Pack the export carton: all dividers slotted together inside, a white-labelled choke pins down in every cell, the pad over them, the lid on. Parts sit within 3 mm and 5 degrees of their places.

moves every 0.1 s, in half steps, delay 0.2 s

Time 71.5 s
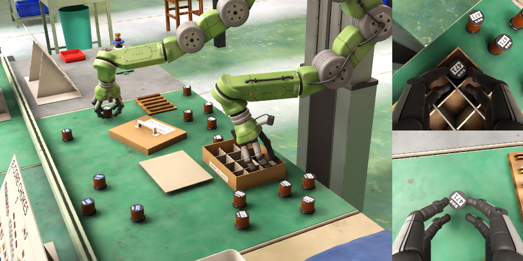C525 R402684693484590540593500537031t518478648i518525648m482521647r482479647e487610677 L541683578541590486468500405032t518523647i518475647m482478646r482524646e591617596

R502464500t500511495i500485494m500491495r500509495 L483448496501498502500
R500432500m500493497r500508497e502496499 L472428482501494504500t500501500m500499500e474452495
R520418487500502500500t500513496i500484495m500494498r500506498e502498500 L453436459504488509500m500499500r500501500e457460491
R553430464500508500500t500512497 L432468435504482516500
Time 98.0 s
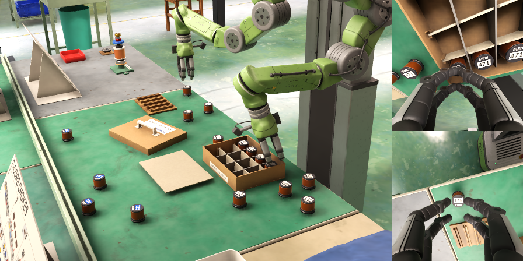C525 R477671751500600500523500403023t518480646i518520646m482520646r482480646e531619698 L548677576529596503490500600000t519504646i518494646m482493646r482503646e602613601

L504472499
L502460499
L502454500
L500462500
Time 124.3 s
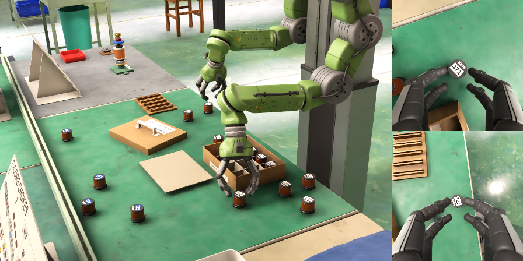C525 R501670695484590540593500536023t518480647i518519646m482520647r482480647e582613700 L520685543502590456400500495034t518525647i518474647m482475647r482525647e591629597

Lt500493496i500512495m500507496r500493496
L500498500t500490497i500514495m500510496r500490496
Lt500488497i500515496m500510497r500491497
hold
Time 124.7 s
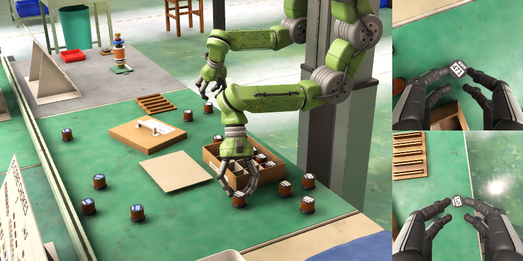C525 R501670695484590541593500536023t518480647i518519646m482520647r482480647e582613700 L520685543502590456400500495031t518524646i518477647m482482645r482517645e591629597

Lm500503500
L502494500i500516495
L502486500
L500464500
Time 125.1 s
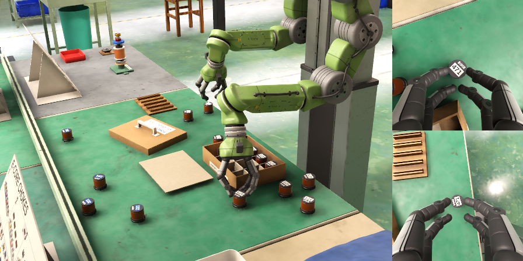C525 R501670695484590541593500536023t518480647i518519646m482520647r482480647e582613700 L520685543502590456400500495030t518522646i518476647m482492642r482509642e591629597

L500430500
L505420520500508498500
L511434554500524498500
L515462585500536500500
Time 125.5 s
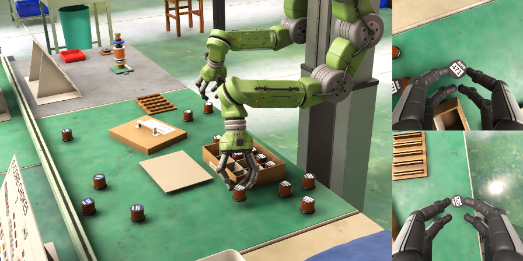C525 R501670695484590541593500536023t518480647i518519646m482520647r482480647e582613700 L520677543502590456400500495030t518522647i518477647m482492643r482508642e591627597

L519484602500544500500
L520502598500540500500
L517514579500530498500
L510514550500518498500
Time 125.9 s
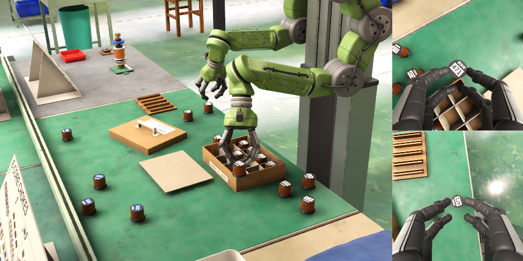C525 R501670695484590541593500536023t518480647i518519646m482520647r482480647e582613700 L522668558492590457402500518030t518522647i518477647m482492643r482508642e602624598

L504508524
L500502506502502500500
hold
L500500500
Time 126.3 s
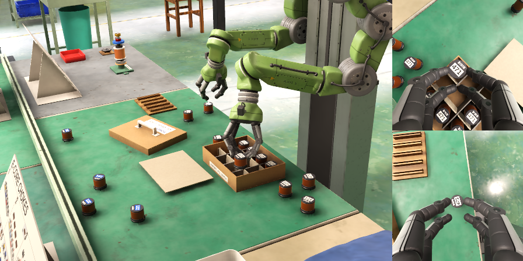C525 R502670695484590541593500536023t518480647i518519646m482520647r482480647e582613700 L524670570486590458405501532030t518522647i518477647m482492643r482508642e609623596

Lm500494502r500506502
hold
Lt500490497m500494502r500506502
Lm500494502r500506502
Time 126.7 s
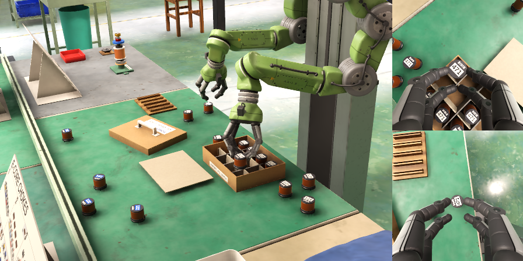C525 R502670695484590540593500536023t518480647i518519646m482520647r482480647e582613700 L524670570486590459405500532030t518522647i518477647m482491643r482509642e609623596

Lm500494502r500506502
Lr500506502
Lm500495501r500505501
hold
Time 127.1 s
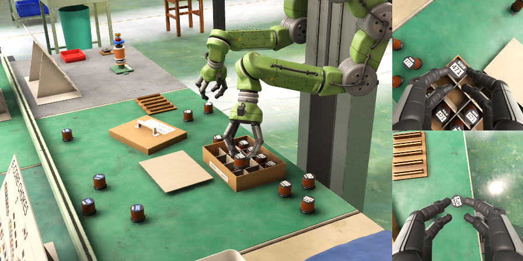C525 R502670695484590540593500536023t518480647i518519646m482520647r482480647e582613700 L524670570486590459405500532030t518522647i518477647m482483645r482517645e609623596

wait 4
L498500500
hold
hold
hold
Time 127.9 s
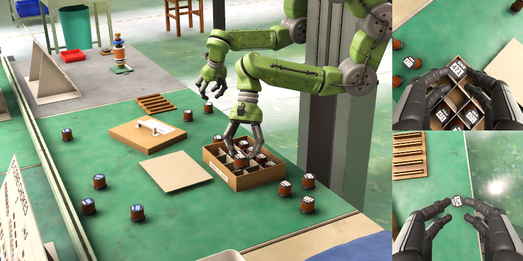C525 R502670695484590540593500536023t518480647i518519646m482520647r482480647e582613700 L524670570486590459405500532030t518522647i518477647m482479646r482521646e609623596

R500522500t500495500i500506501m500505500r500495500e500520500 L500524502e500498500
R498546500t500490500i500510501m500509500r500490500 L500548502
R498558500 L501558502
R500554500i500506500 L500550500
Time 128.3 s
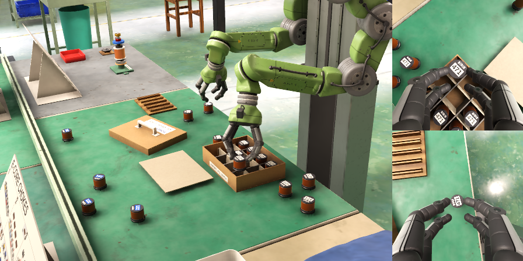C525 R502674695484590541593500536027t518478647i518522647m482522647r482479647e582614700 L524674570486590459405500532030t518522647i518477647m482479646r482521646e609623596

R502542500 L500538500
R500526500 L502524500
R500512500 L502510500
hold
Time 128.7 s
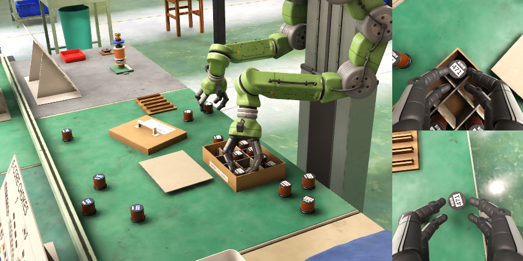C525 R501683695484590541593500536042t518470647i518529647m482529647r482471647e582618700 L524683570486590459405500532030t518522647i518477647m482479646r482521646e609625596

L500500500
hold
hold
hold
R500500498
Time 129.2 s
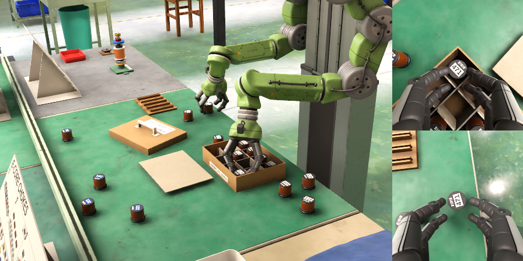C525 R501684696484590540593500536043t518470647i518529647m482529647r482470647e581618700 L524684570486590459405500532030t518522647i518477647m482479646r482521646e609625596

R499500498
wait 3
Rt500506500i500494500m500493500r500506500 Lt500495499i500508498m500498500r500502500
Rt500511500i500488500m500488500r500512500 Lt500501500i500501500m500501500r500501500
Rt500512500i500487500m500487500r500513500 Li500499500m500499500
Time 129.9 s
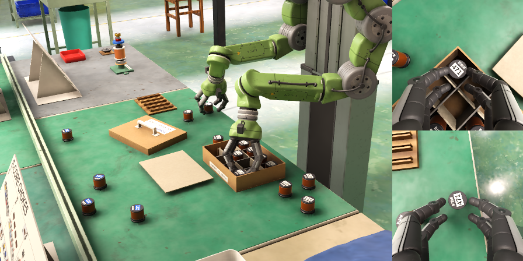C525 R501684695484590540593500536043t518470647i518529647m482529647r482470647e581619700 L524684570486590459405500532030t518522647i518477647m482479646r482521646e609625596

Rt500501500i500497499m500497499r500503499 Lt500501500i500498500m500499500r500501500
Rt500504497i500493496m500496497r500504497 Lt500502500i500498500m500497500r500502500
Rt500508496i500487494m500492496r500507496 Li500498500m500497500
Rt500510496i500486495m500490496r500509496 Li500497500r500502500
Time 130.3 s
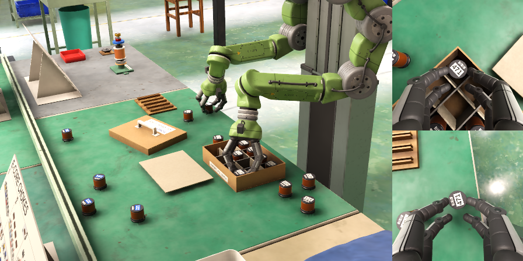C525 R501684695484590541593500536031t518477648i518524648m482518647r482481647e581619700 L524684570486590459405500532033t518524647i518476647m482478646r482523646e609625596

Rt500511497i500485496m500491497r500509497
R500494498 L501488502i500497500
R500486498r500503500 L502466507
R500464500r500501500e503500503 L495444497504502499500i500499500
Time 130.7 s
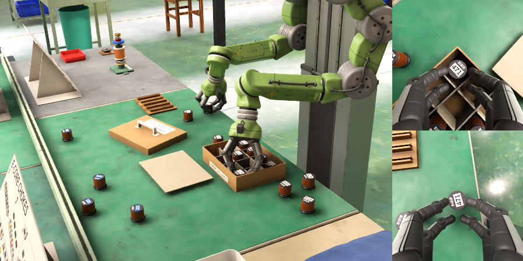C525 R501685695484590540593500536030t518477646i518523646m482510643r482489643e581619700 L524684570486590459405500532036t518526647i518474647m482475646r482525646e609625596

R500434500e503506503 L481430470509502496500i500501500m500499500r500501500
R502422478500494500500e489506520 L458438438518500494500
R505434439500486500500 L442466404525498492500
R508460405502476499500 L454490381528498489500
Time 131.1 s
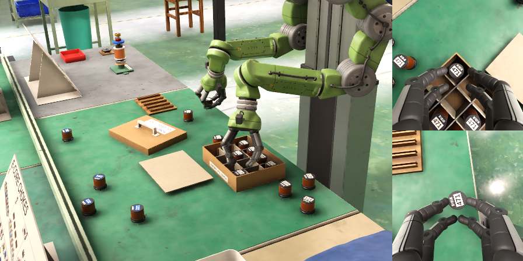C525 R501677695484590540593500536030t518477646i518523647m482508642r482491642e582619700 L522674568487591462406500533038t518526647i518472647m482475646r482525646e607624597

R508484382502472499500 L489498367530500489500
R510496372500468498500 L521498363530502489500
R513500369498466500500 L537498363530500489500
R515498370498464500500 L540496376525500492500
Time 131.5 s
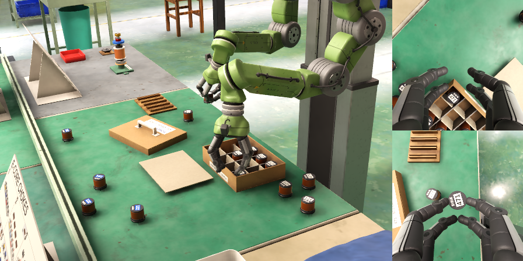C525 R502668679478590538587500549030t518477646i518523647m482508642r482491642e569619709 L515670547493598481405500532037t518526647i518473647m482474647r482526646e586622594

R515498370498462500500 L535496397516500494500
R515498372499462498500 L523498434507500496500
R515500372498460500500 L512498470
R515498372498462500500
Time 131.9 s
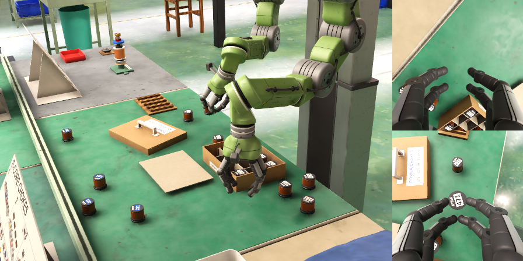C525 R505668652469590532572500569030t518477646i518523647m482508642r482491642e553622703 L522669522499600499405499532037t518526647i518473647m482474647r482526646e574617579

R514498374498462499500 L501498504
R514498374498466499500 L499498504500500500500
R514500374498468500500
R511504385498474500500
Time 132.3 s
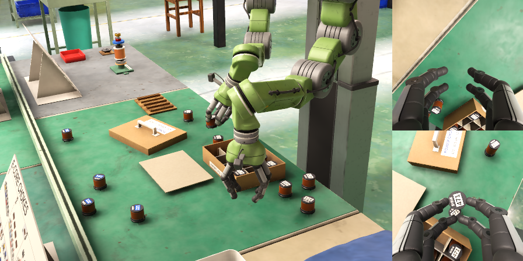C525 R507668625462590523551499586030t518477646i518523647m482508642r482491642e546624686 L523669518500600500405500532037t518526647i518473647m482474647r482526646e573616576

R509510409498480500500
R507510442498488500500
R505504474
hold
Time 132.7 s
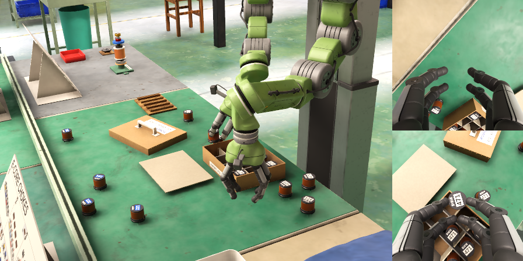C525 R509669602459590517535499594030t518477646i518523647m482507642r482491642e544624668 L523669518500600500405500532037t518526647i518473647m482474647r482526646e573616576

hold
R501500502498498500500
hold
hold
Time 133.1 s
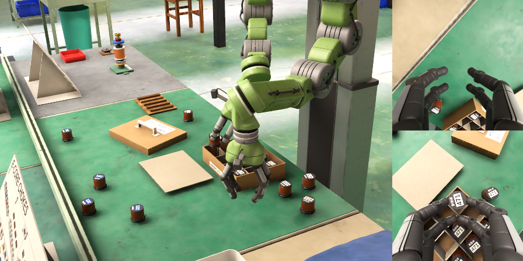C525 R509670599459590515533499595030t518477646i518523647m482507642r482491642e544624665 L523669518500600500405500532037t518526647i518473647m482474647r482526646e573616576

Rm500506502r500494502
hold
Rm500506502r500494502
Rm500506502r500494502
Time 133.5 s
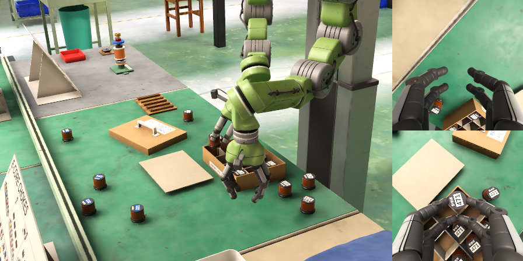C525 R509670598459590514532500595030t518477646i518523647m482508642r482491642e544624666 L523669518500600500405500532037t518526647i518473647m482474647r482526646e573616576

Rm500506502r500494502
Rm500506502r500494502 L501498502
Rm500506501r500495501
hold
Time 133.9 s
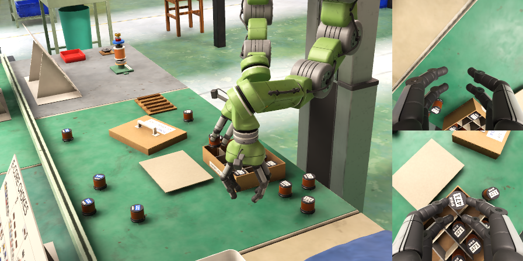C525 R509670599459590514532500595030t518477646i518523647m482516645r482483645e544624666 L523669518500600500405500532037t518526647i518473647m482474647r482526646e573616576

hold
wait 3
R501498504
R502498507
hold
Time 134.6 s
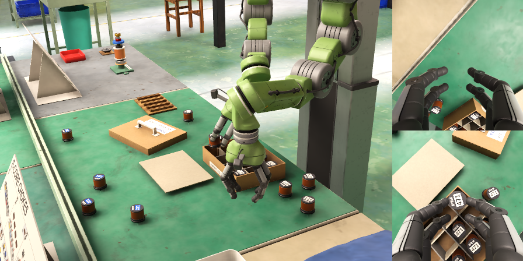C525 R509670599459590514532500595030t518477646i518523647m482522646r482478646e544624666 L523669518500600500405500532037t518526647i518473647m482474647r482526646e573616576

R501498502
hold
R500502502
R501522502
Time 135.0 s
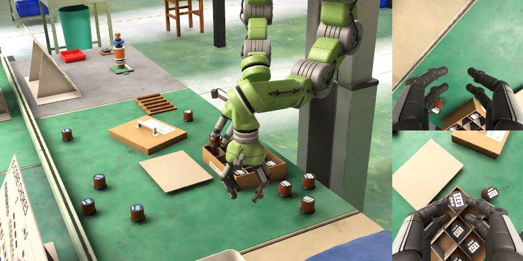C525 R510670599459590514532500595030t518477646i518523647m482522646r482478646e544625666 L523669518500600500405500532037t518526647i518473647m482474647r482526646e573616576

R501544502
R501554504
R501550502
R501536502
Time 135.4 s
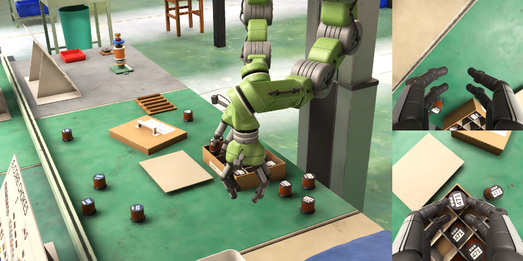C525 R510677599459590514532499595030t518477646i518523647m482522646r482478646e544626666 L523669518500600500405500532037t518526647i518473647m482474647r482526646e573616576

R501522502
R501510502
hold
R501502504
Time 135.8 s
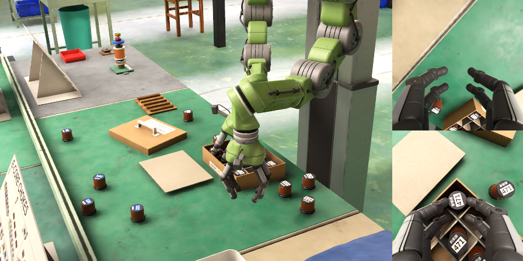C525 R509683599459590514532500595029t518477646i518523647m482522646r482478646e544628667 L523669518500600500405500532037t518526647i518473647m482474647r482526646e573616576

hold
R501500504
R501492504m500505501r500495501
R501478504
R499446504i500488497
R497420512498502501500m500504500r500496500
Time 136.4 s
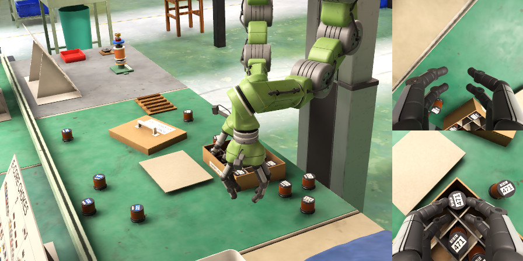C525 R510683599459590514532499595029t518477646i518523647m482522646r482478646e544628667 L523669518500600500405500532037t518526647i518473647m482474647r482526646e573616576

R488430548500514502500m500504500r500496500
R475458591500528500500i500487496m500504500
R466482617500538500500
R464494625502544500500
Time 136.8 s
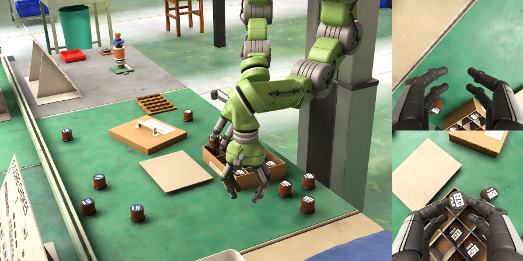C525 R509671603459590515535501594030t518478646i518524647m482528647r482472647e544625670 L523669518500600501405500532037t518526647i518473647m482474647r482526646e573616576

R463504627502548500500
R465512619502546500500
R475534591502536500500
R483552558504526501500
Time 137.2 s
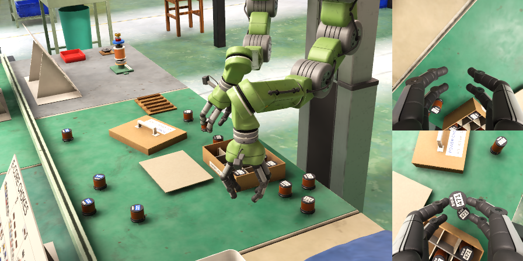C525 R501669627466590525561501580030t518478646i518524647m482530647r482470647e546624684 L523669518500600500405500532037t518526647i518473647m482474647r482526646e573616576

R493542527501514502500
R498516510
hold
R501498502502500500500
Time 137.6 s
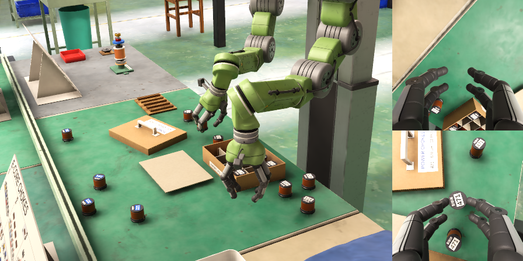C525 R497677641471590532575500566030t518478646i518524647m482530647r482470647e548627690 L523669518500600500405500532037t518526647i518473647m482474647r482526646e573616576

hold
hold
R501520502
R501538502
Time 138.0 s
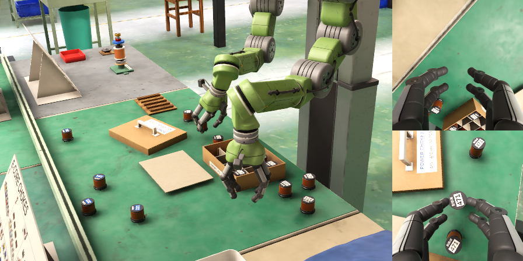C525 R497677641471590533575500566030t518478646i518524647m482530647r482470647e548627690 L523669518500600500405500532037t518526647i518473647m482474647r482526646e573616576

R501538502
R502524500
R502512500
hold
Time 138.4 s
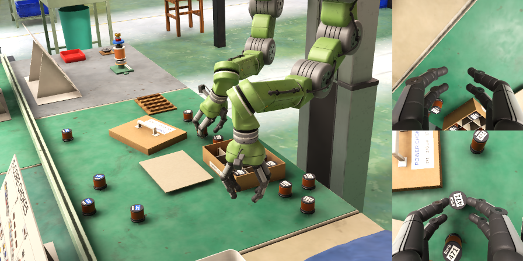C525 R497683641471590533575500566030t518478646i518524647m482530647r482470647e548629690 L523669518500600500405500532037t518526647i518473647m482474647r482526646e573616576

hold
Rt500507498i500490497m500501500r500499500
Rt500502499i500497499m500501500
Rt500499500i500501500
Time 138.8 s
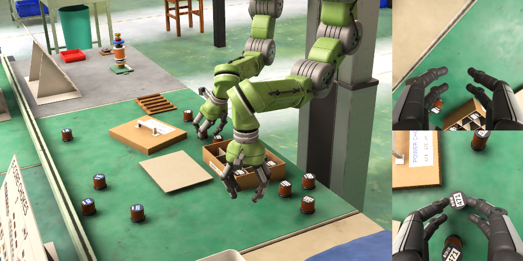C525 R497685641471590533575500566030t518478646i518524647m482531647r482470647e548630690 L523669518500600500405500532037t518526647i518473647m482474647r482526646e573616576

Rt500499500i500501500m500501500r500499500
Rt500498500i500502500m500502500r500498500
Rt500498500i500502500m500503500r500497500
Rt500496500i500504500m500504500r500496500
Rt500495500i500504500m500502500r500499500
Ri500504500m500499500r500501500
Rm500497500r500503500
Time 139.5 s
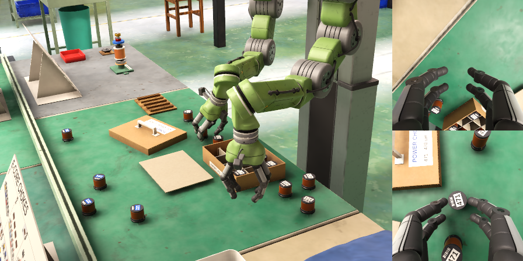C525 R497685641471590533575500566038t518473646i518528647m482534647r482467647e548630690 L523669518500600500405500532037t518526647i518473647m482474647r482526646e573616576

R501498502498498500500t500499500
R505494505500478500500
R510490511500456500500
R511490513500442500500m500499500
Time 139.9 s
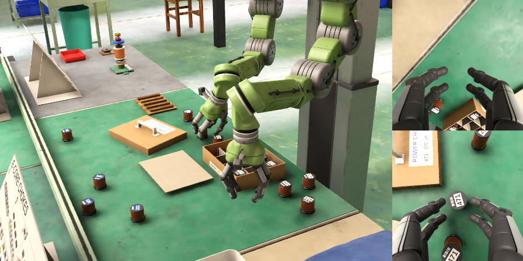C525 R497685641471590532574500567044t518470646i518531647m482532647r482469647e548630691 L523669518500600500405500532037t518526647i518473647m482474647r482526646e573616576

R509492515500440500500
R507494514500440500500
R507498514500442500500
R505502514500442500500
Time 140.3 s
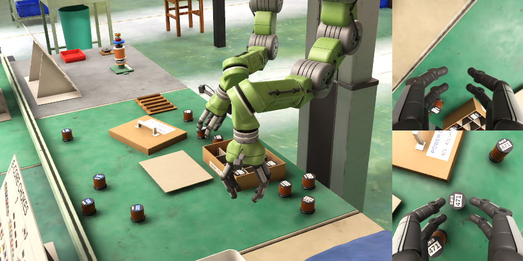C525 R499683643460590518542500591045t518470646i518531647m482531647r482469647e553628701 L523669518500600500405500532037t518526647i518473647m482474647r482526646e573616576

R504504516498442500500
R502508515498442500500
R502510515498446501500
R501506511500464502500
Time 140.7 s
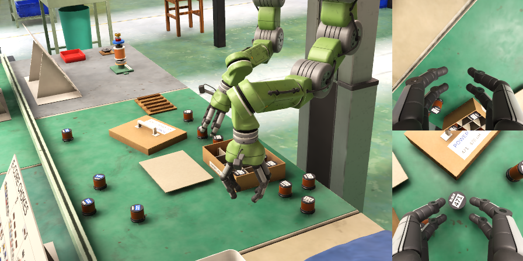C525 R499683645457590500501500600045t518470646i518531647m482531647r482469647e559625713 L523669518500600500405500532037t518526647i518473647m482474647r482526646e573616576

hold
hold
hold
hold
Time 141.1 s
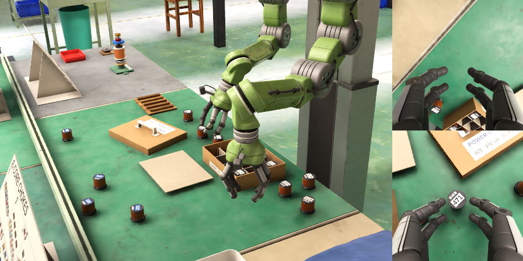C525 R500685647457590491480500598045t518470646i518531647m482531647r482469647e566622718 L523669518500600500405500532037t518526647i518473647m482474647r482526646e573616576

hold
hold
R500500500
hold
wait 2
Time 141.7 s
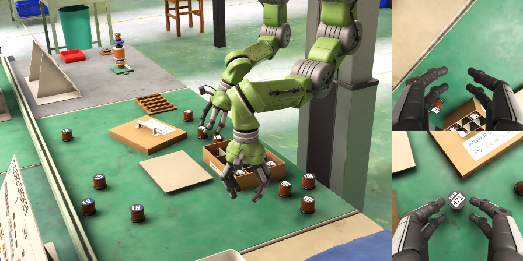C525 R499685646457590491480500598045t518470646i518531647m482531647r482469647e565622718 L523669518500600500405500532037t518526647i518473647m482474647r482526646e573616576

Rt500505500i500494500m500494500r500506500
Rt500511500i500488500m500489500r500512500
Rt500512500i500487500m500488500r500513500
Rr500508500
Rt500501498i500495497m500498498r500503498
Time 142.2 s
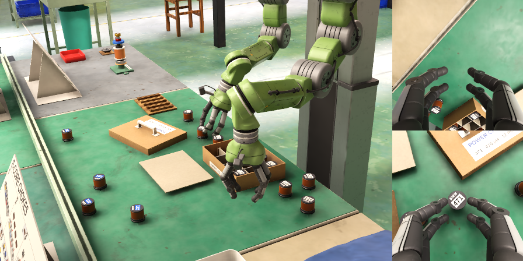C525 R499685646457590491480500598032t518476647i518525647m482524647r482476647e565622718 L523669518500600500405500532037t518526647i518473647m482474647r482526646e573616576

Rt500505497i500489495m500495497r500505496
Rt500508496i500485494m500492496r500508495
Ri500487496r500507497
R502494500t500512497i500486496m500493498r500507498
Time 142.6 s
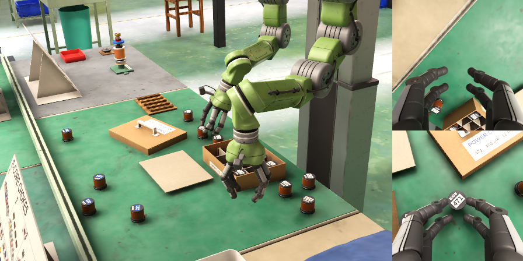C525 R499685646457590491480500598030t518476646i518523646m482517645r482484644e565622718 L523669518500600500405500532037t518526647i518473647m482474647r482526646e573616576

R502486500t500511497
R502464500
R500432500i500485495r500501500e502496500
R506420477500508500500
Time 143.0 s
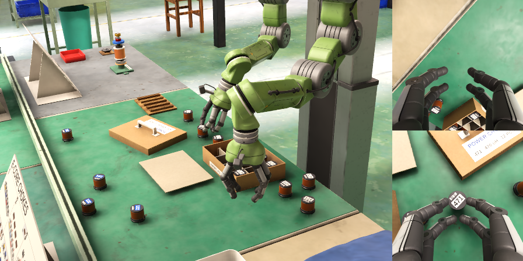C525 R499683646457590491480500598030t518477646i518523647m482510642r482491642e565622718 L523669518500600500405500532037t518526647i518473647m482474647r482526646e573616576

R515436436500522500500
R521458394500534500500
R527482371500542500500
R530494359500546500500
